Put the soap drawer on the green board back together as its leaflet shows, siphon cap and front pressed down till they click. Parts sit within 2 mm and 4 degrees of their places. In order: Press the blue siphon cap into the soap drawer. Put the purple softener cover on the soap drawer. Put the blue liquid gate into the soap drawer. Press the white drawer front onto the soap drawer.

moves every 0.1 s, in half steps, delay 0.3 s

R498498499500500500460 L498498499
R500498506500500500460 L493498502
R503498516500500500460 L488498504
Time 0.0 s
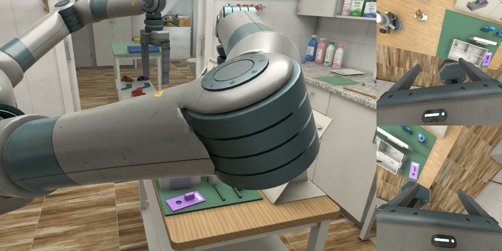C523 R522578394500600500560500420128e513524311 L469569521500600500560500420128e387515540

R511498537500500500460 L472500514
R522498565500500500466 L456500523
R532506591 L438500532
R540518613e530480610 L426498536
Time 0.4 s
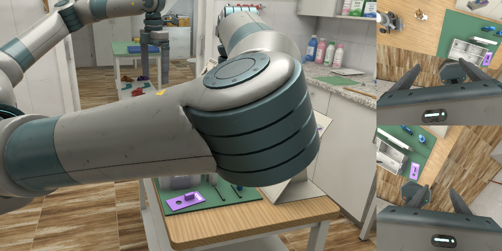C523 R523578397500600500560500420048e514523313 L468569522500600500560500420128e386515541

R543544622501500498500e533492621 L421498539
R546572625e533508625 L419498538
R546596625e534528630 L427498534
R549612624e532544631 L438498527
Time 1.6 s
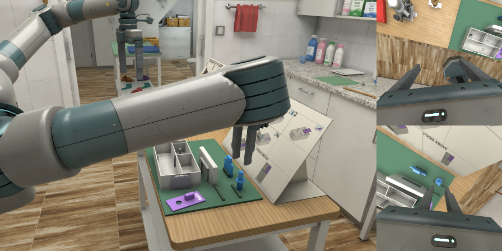C523 R542614447499600499560500420036e525533363 L444569534500600500560500420128e362519549

L499498497
hold
hold
R499498497
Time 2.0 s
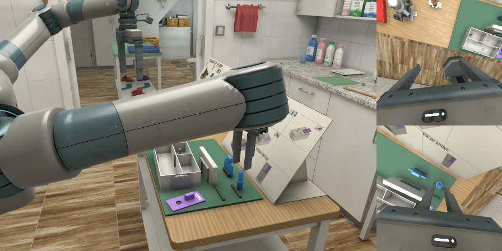C523 R542617448500600500560500420036e526535365 L444569534500600500560500420128e362519549

hold
R497496497 L497496497
R497496495
L497496497
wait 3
R500504500
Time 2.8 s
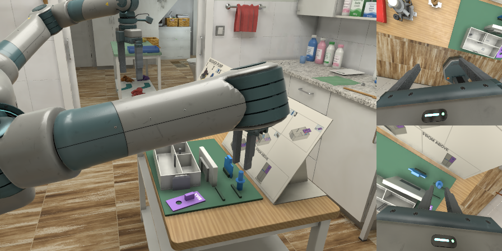C523 R542617447500600500560500420036e526535365 L444569534500600500560500420128e362519549

R500512500
R500522500
R501528498 L499498497
R499532497
R499532497
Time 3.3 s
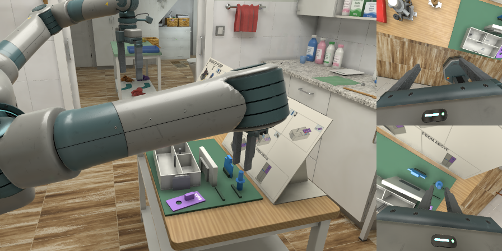C523 R542619447500600500560500420036e526536365 L444569534500600500560500420128e362519549

R498526499
R498518499
R498510499
hold
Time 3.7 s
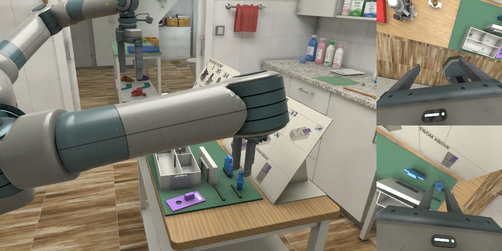C523 R543624447500600500560500420036e526539365 L444569534500600500560500420128e362519549

hold
hold
R499498497500500500464
hold
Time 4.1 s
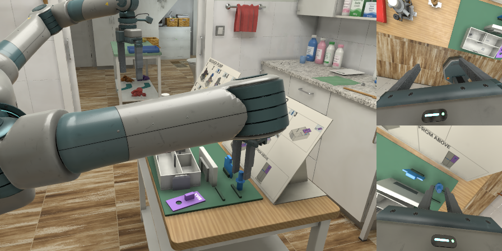C523 R543626448500600500560500420036e527540365 L444569534500600500560500420128e362519549

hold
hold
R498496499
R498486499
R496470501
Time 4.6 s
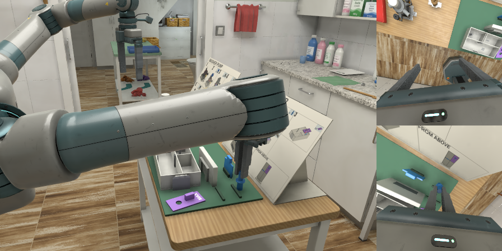C523 R543626447500600500560500420015e527540365 L444569534500600500560500420128e362519549

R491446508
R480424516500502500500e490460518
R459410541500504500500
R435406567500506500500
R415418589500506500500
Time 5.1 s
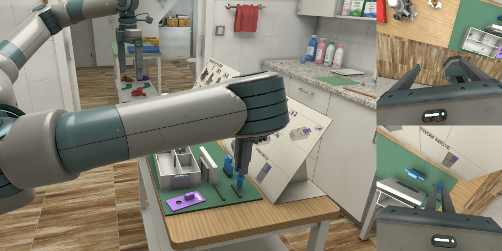C523 R542622448500600500560500420015e526538365 L444569534500600500560500420128e362519549

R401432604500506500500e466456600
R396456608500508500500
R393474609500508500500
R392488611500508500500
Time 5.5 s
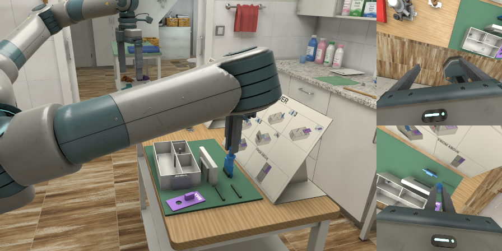C523 R533607458500600500558500418015e523529373 L444568533500600500560500420128e362519549

R393496609502508501500
R396498606502508501500e447500613
R403502600502508501500e443500605
R419512582
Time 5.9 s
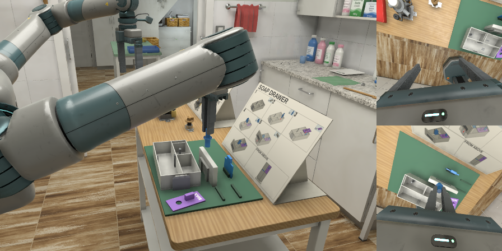C523 R515601477500600499554499416015e516525392 L444569534500600500560500420128e362519549

R439524562502504501500
R462534536
R482534517502502501500
R492528504
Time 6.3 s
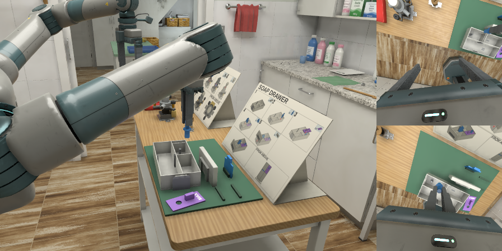C523 R498602494500600499550499413015e506524410 L444569534500600500560500420128e362519549

R496516499
R499506497
R499502497
hold
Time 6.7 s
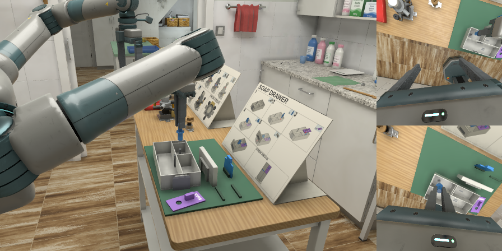C523 R493608499500600500549500413015e504528416 L444569534500600500560500420128e362519549

hold
hold
hold
hold
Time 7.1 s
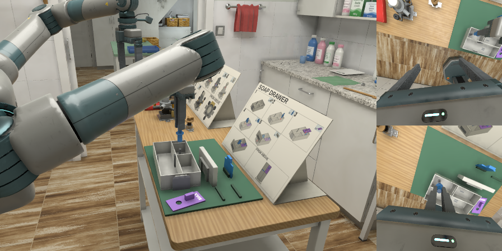C523 R493609500500600500549500413015e504528416 L444569534500600500560500420128e362519549

R499504496
R499512496501500498500
R499522496
R499526496
R499528496
R501526498
R501524498
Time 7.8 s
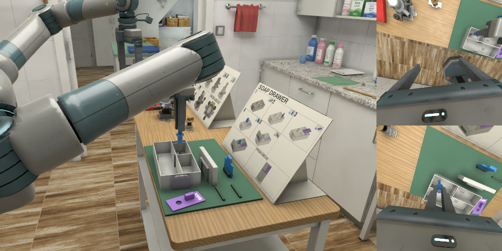C523 R493611499501600500549500413015e504529416 L444569534500600500560500420128e362519549

R499520497
R499520497
R499522497
R499524496
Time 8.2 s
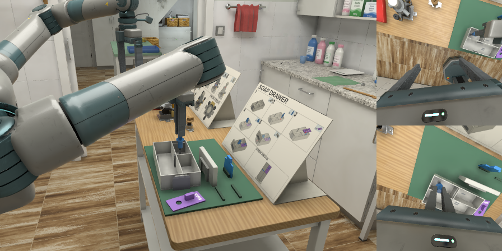C523 R493616499501600500549500413015e505532416 L444569534500600500560500420128e362519549

R499524497
R501522498
R501520498
R499518496
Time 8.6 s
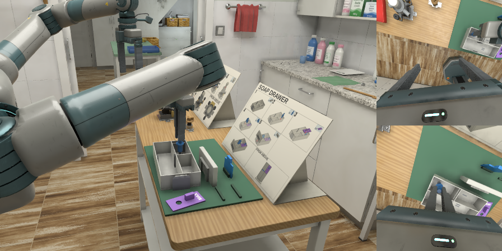C523 R493621499501600500549500413015e506535417 L444569534500600500560500420128e362519549

R499516496
R499516496
R499520496
R501520496
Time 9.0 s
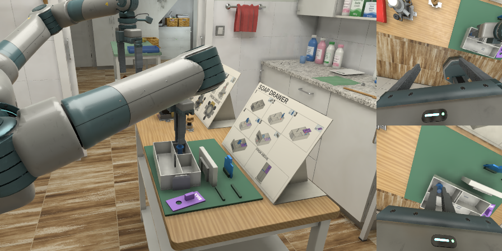C523 R493624499501600500549500413015e506537417 L444568534500600500560500420128e362519549

R501518496
R501512496
R501504496
R499496496
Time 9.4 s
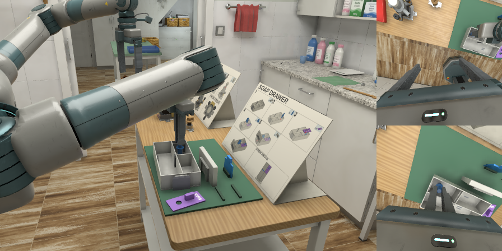C523 R493624499501600500549500413015e506537417 L443568533500600500560500420128e362519549

R499490496e496490501
R499488496
hold
hold
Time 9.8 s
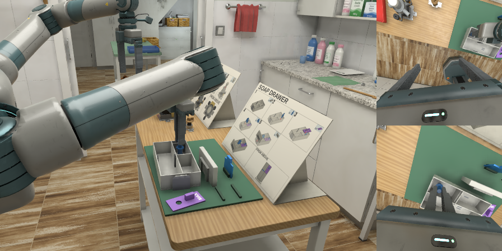C523 R493624499500600500549500413015e506537417 L444569534500600500560500420128e362519549

hold
hold
hold
R499502497
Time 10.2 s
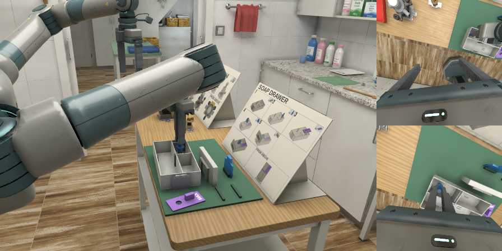C523 R493623499501600501549500413015e506535417 L444568534500600500560500420128e362519549

R499506497
hold
hold
hold
hold
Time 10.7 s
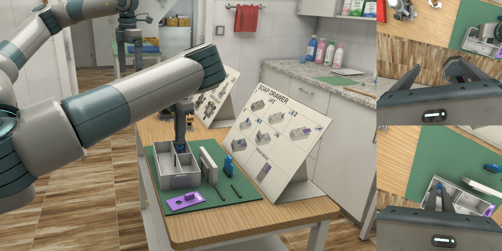C523 R493624499501600500549500413015e506536417 L444569534500600500560500420128e362519549

R499498496500500500516
hold
hold
hold
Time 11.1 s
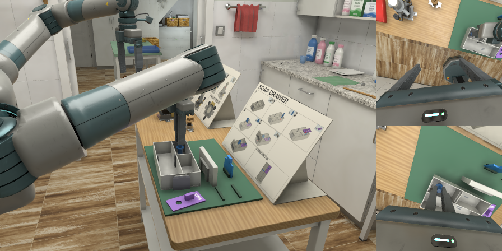C523 R493624499501600500549500413017e506536417 L444569534500600500560500420128e362519549

R499496497
R499488497
R499478497
R499470497
R501468490
R503474480
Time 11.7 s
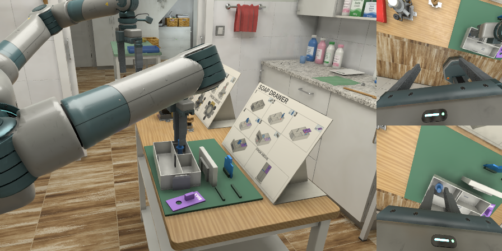C523 R493623499500600500549500413031e506536417 L444569534500600500560500420128e362519549

R505482453
R509492418
R515496382
R519498358500502500500e553474381
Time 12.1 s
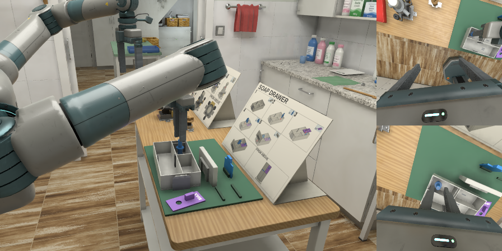C523 R493619498501600500549500413031e506533416 L444569534500600500560500420128e362519549

R519498344
R517498339
R517500337499502502500
R517502337e533496353
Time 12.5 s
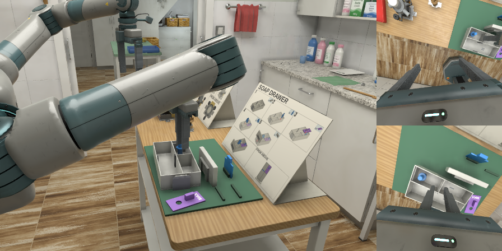C523 R496618478501600501549500413031e514529400 L444569534500600500560500420128e362519549

R519514346e525506363
R515528362497502501500e518512379
R512540390
R509544425
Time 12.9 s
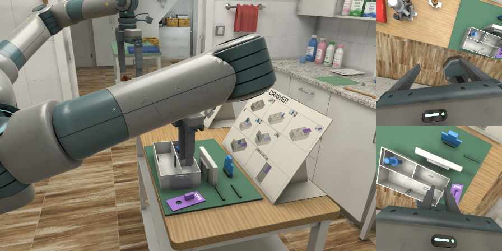C523 R500619451501600501548501412031e521526375 L444569534500600500560500420128e362519549

R504538457
R501526479
R499512491
hold
